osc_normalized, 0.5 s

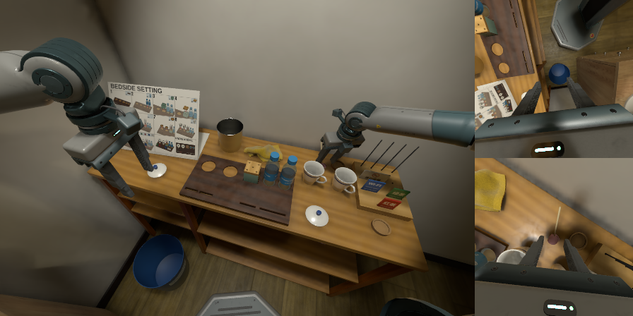R 630 -413 57, 18 1 -98, 3 -100 0, 52. L 420 217 278, 0 0 -100, -93 36 0, 68. Base. Camera 134 -6 653, 67 -5 -74, -7 -100 0

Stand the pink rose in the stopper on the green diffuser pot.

[-0.001, -0.004, -0.195, 0.000, 0.000, 0.000, 0.18, 0.000, 0.000, 0.000, 0.000, 0.000, 0.000, -0.06, 0.000, 0.000, 0.000]
